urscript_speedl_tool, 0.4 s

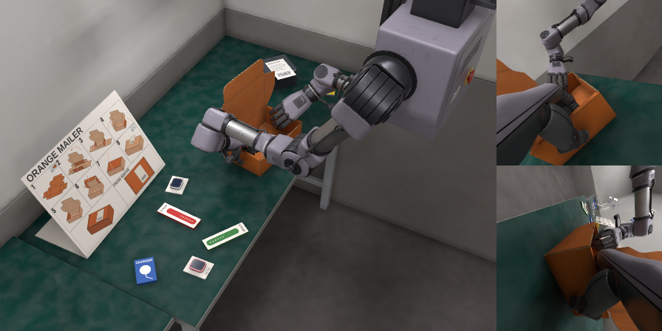R 112 1303 1506, -55 79 25, -54 -11 -83, 18, tips 16 32 123, 22 65 125, 5 65 124, -12 66 121, -32 67 109. L -13 1289 1311, 15 98 14, -70 21 -68, 17, tips 15 -32 123, 22 -66 125, 5 -63 124, -12 -62 122, -31 -61 109. Base. Camera 2112, 0 71 70, 100 0 0

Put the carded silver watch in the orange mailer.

speedl(in_tool([-0.049, 0.006, -0.155, -0.05, 0.66, 0.15]), a=5) # right
rq_move(160) # right
set_thumb([0.000, -0.012, 0.001]) # right
set_index([0.000, 0.005, 0.001]) # right
set_middle([0.000, 0.006, 0.001]) # right
set_ring([0.000, 0.005, 0.000]) # right
set_little([-0.002, 0.005, 0.000]) # right
speedl(in_tool([0.036, 0.012, -0.182, -0.06, -0.09, -0.51]), a=5) # left
rq_move(156) # left
set_thumb([0.000, 0.015, 0.003]) # left
set_index([0.000, -0.006, 0.001]) # left
set_middle([0.000, -0.013, 0.002]) # left
set_ring([-0.002, -0.013, 0.000]) # left
set_little([-0.004, -0.021, 0.000]) # left
set_base([0.000, 0.000, 0.000])
